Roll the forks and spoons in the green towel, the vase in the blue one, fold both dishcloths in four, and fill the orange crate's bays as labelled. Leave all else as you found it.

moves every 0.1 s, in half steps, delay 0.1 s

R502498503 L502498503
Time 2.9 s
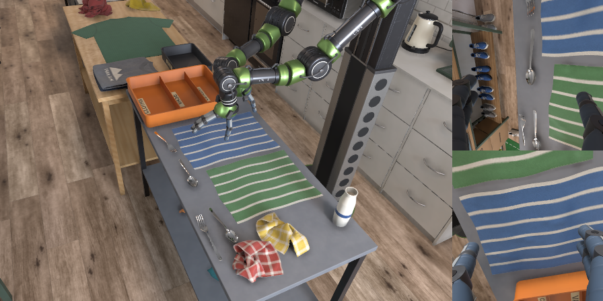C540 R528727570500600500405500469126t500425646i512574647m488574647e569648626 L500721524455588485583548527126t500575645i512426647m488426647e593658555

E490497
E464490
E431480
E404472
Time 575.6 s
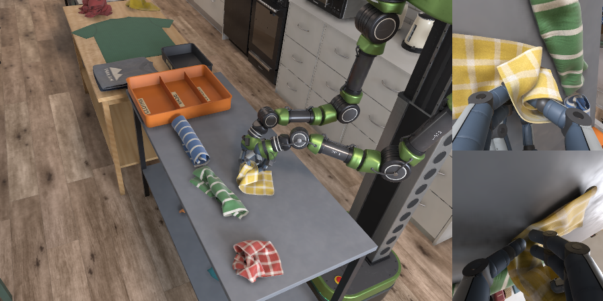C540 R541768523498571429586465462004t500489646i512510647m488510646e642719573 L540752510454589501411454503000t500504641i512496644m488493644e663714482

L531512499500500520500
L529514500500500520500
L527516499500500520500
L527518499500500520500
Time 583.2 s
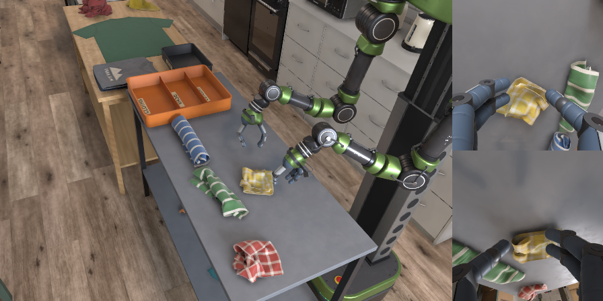C540 R543747543507594465600493500047t500468646i512531647m488531646e639719573 L567742485478597505412482456046t500532646i512469647m488469647e676718476

hold
hold
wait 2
R500500489502516501500t500492500i500508500m500508500 L498498475500498500500
R499502478503532499500t500487500i500513500m500512500 L496498450498498499500
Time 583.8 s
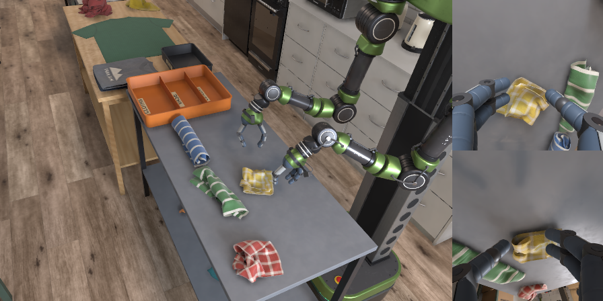C540 R543747543506594465600493500047t500468646i512531647m488531646e639719573 L567742485478597505412482456046t500532646i512469647m488469647e676718476

R496504470503544499500t500489500m500511500 L493496431499496497500
R495504467503546499500 L495496428
R497504468503548499500 L493496427498496499500
R497504468504548500500 L494496430498496499500
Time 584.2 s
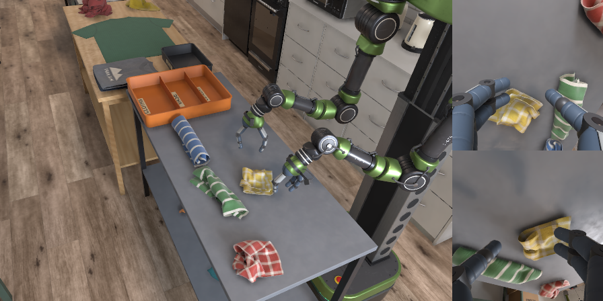C540 R541748538498594466596492474070t500456646i512543647m488543646e640719573 L566742473479598504412484455046t500532646i512469647m488469647e675718475

R496504470504548500500 L492494429498496499500
R494504469504546500500 L494494430498496499500
R494504469503546499500 L492496429
R495504467503546499500 L494496430499496497500
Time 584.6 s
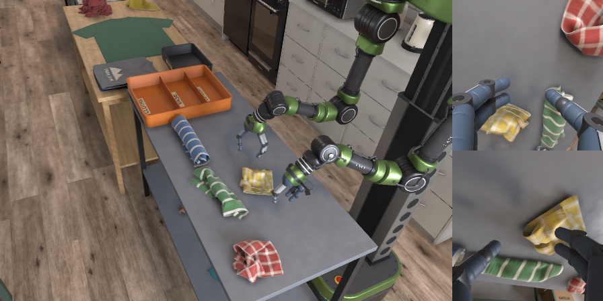C540 R540749533489595470585493447071t500456646i512544647m488543646e639719571 L564741461480598503413484453046t500532646i512469647m488469647e673717473

R497504468503546499500 L494496430497496497500
R496504470503546499500 L494494430
R496506470503546499500 L494496430498498499500
R494504469504548500500 L494496430498496499500
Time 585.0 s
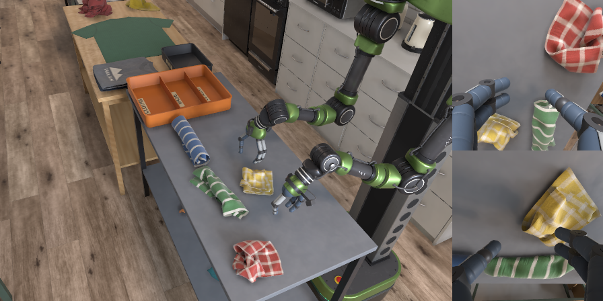C540 R539750527482595476566493425071t500456646i512544647m488543646e635718568 L563741448482598502414485451046t500532646i512469647m488469647e669717470

R495504467504548500500 L492496429499496497500
R495504467503546499500 L492496429499496497500
R494506469503546499500 L494496430499496497500
R494506469503546497500 L494494430498496499500
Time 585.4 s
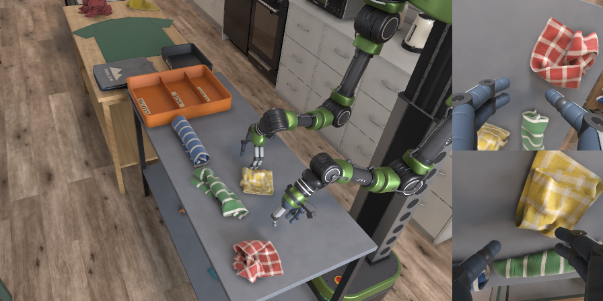C540 R537752522477596484542495409071t500456646i512544647m488543646e629717562 L561740435483599501415486449046t500532646i512469647m488469647e665715466

R494504469503546497500 L494494430496496498500
R494504469503546499500 L494494430
R495506472503542499500 L494496436498498499500
R495508476503538499500 L495496443498498499500
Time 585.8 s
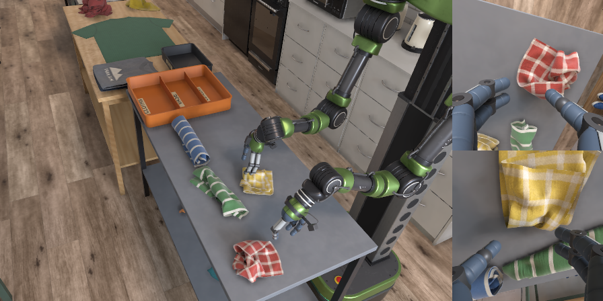C540 R536753516474596493514497401071t500456646i512544647m488543646e622714555 L560740422484599499416486448046t500532646i512469647m488469647e661714462

R497512481503528499500 L496496459
R500516489503518499500 L499496473498498499500
R502520496500510500500 L501498487
R503522499
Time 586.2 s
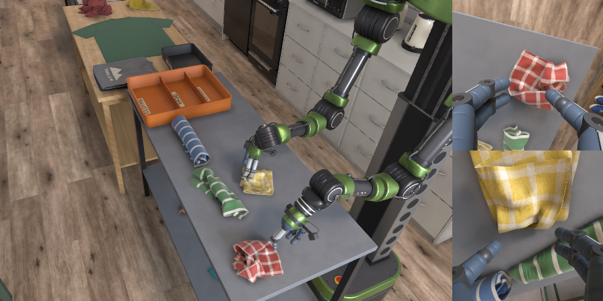C540 R535756513474597499498499400071t500456646i512544647m488543646e617711550 L559739415485599499416486447046t500532646i512469647m488469647e658712459

R502522501
R504522500
R504520500
R506518501
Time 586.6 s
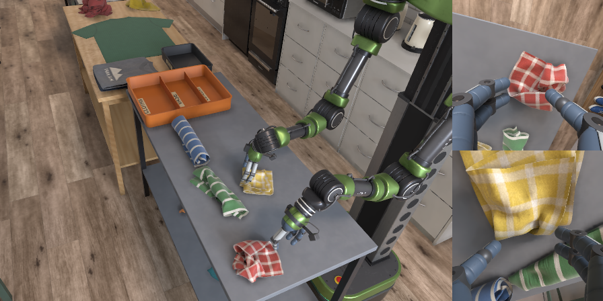C540 R535760513474596499497498400071t500456646i512544647m488543646e617711550 L559739415485599498416486447046t500532646i512469647m488469647e658712459

R508514501
R510514502
R510514502
R511514500
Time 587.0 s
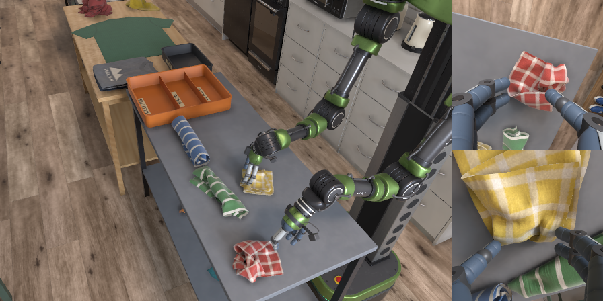C540 R537763513474597499497498400071t500456646i512544647m488543646e618711550 L559739415485599498416486447046t500532646i512469647m488469647e658712459

R511512500
R508510501
R508510501
R506508501
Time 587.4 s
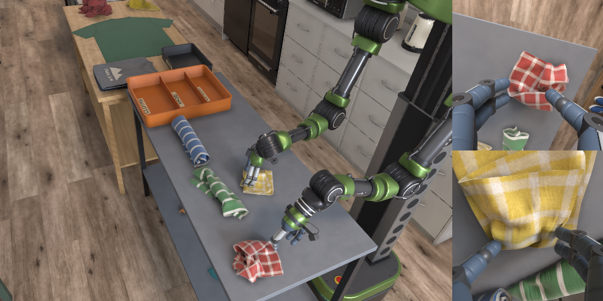C540 R538765513474597499497498400071t500456646i512544647m488543646e619712551 L559739415485599498416486447046t500532646i512469647m488469647e658712459

R504506500
R502504501
hold
R502502501
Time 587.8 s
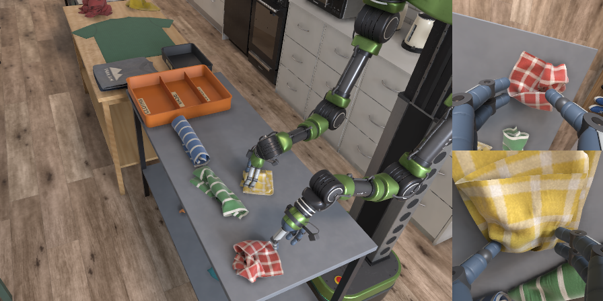C540 R538766513474597499497498400071t500456646i512544647m488543646e619712551 L559739415485599498416486447046t500532646i512469647m488469647e658712459

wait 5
R501498503
L501496503
hold
R501500503
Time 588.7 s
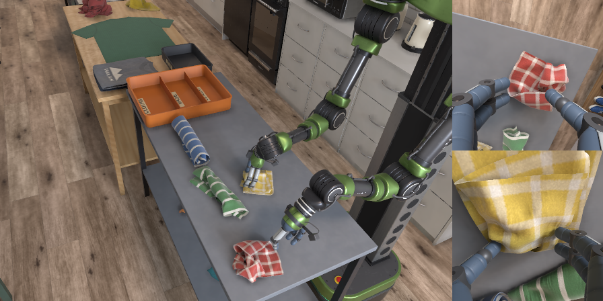C540 R538767513474597499497498400071t500456646i512544647m488543646e619712551 L559739415485599498416486447046t500532646i512469647m488469647e658712459

hold
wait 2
R499490502
R497484501
R496478500
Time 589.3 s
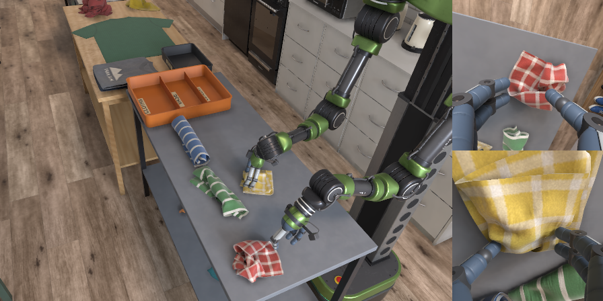C540 R538767513474597499497498400071t500456646i512544647m488543646e619712551 L559739415485599498416486447046t500532646i512469647m488469647e658712459

R497476501
R497476503500498500500
R497474503501496503500
R497472503499494506500
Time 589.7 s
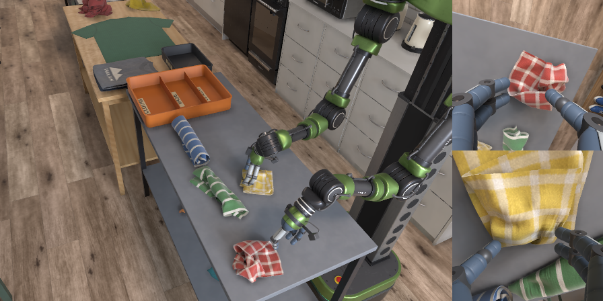C540 R538763513474597499497498400071t500456646i512544647m488543646e619712551 L559739415485599498416486447046t500532646i512469647m488469647e658712459

R499470502500492509500
R500468500499490513500
R500468500499490513500
R501476503500492509500
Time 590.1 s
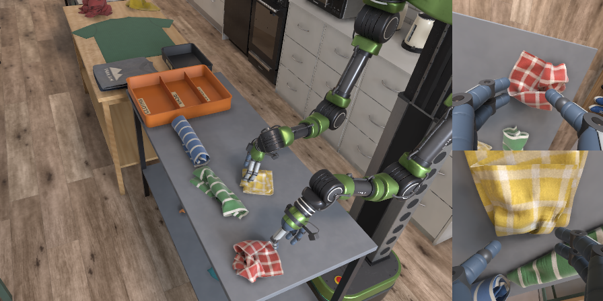C540 R537758513469595497502498400071t500456646i512544647m488543646e620713552 L559739415485599498416486447046t500532646i512469647m488469647e658712459

R501486503500496504500
hold
hold
R505508502499504497500t500504500i500496500m500496500
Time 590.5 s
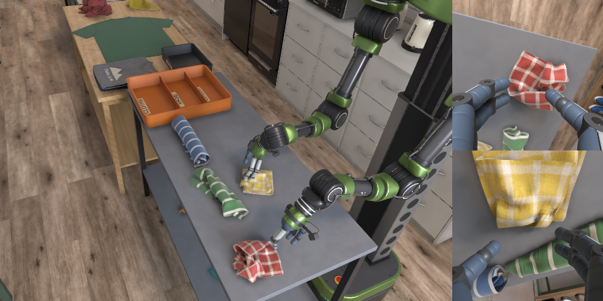C540 R536755513466594496505498400071t500456646i512544647m488543646e622713553 L559739415485599498416486447046t500532646i512469647m488469647e658712459

R507514503501506494500t500510500i500489500m500495500
R509518504500508491500t500505500m500495500
R510518502500508491500t500505500i500495500m500495500
R510518502500508491500t500503500i500497500m500495500
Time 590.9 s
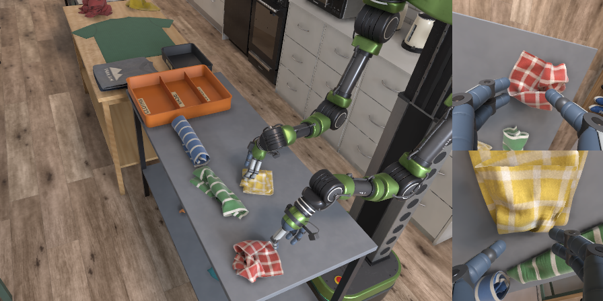C540 R538757513469595497502498400058t500462646i512535647m488539646e621713553 L559739415485599498416486447046t500532646i512469647m488469647e658712459

R510518502501506492500m500495500
R507516503501506494500t500507499i500493499m500495500
R507514503t500501500i500499500m500498500
R505512502
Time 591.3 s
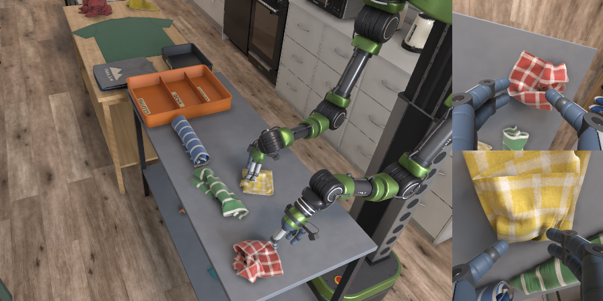C540 R539761513473596499497498400048t500467645i512531646m488533647e620712552 L559739415485599498416486447046t500532646i512469647m488469647e658712459

R504512502
R504514502
R504512502
R502512501
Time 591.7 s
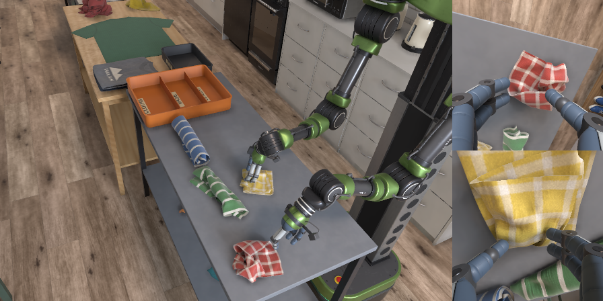C540 R539763514474597499497498400050t500466646i512532647m488533647e620713552 L559739415485599498416486447046t500532646i512469647m488469647e658712459

R502512501
R502512501
R504510502
R504510502
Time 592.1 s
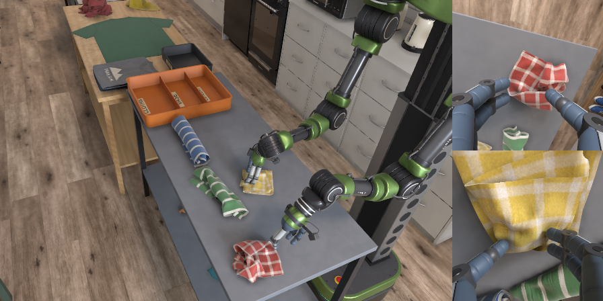C540 R539765514474596499497498400050t500466646i512532647m488533647e620713552 L559739415485599498416486447046t500532646i512469647m488469647e658712459

R502508501
R502508501
R502506501
R502504501
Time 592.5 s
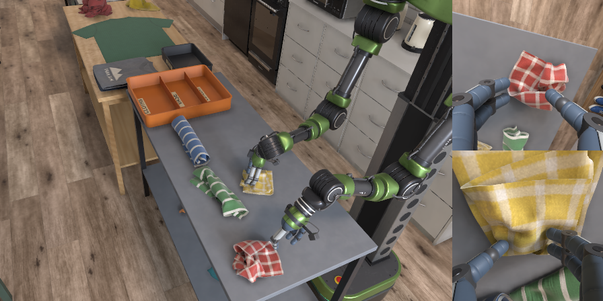C540 R540767514474596499497498400050t500466646i512532647m488533647e620713552 L559739415485599498416486447046t500532646i512469647m488469647e658712459

Ri500501500
hold
hold
Ri500502500
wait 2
R502506501
R502508501
Ri500502501
hold
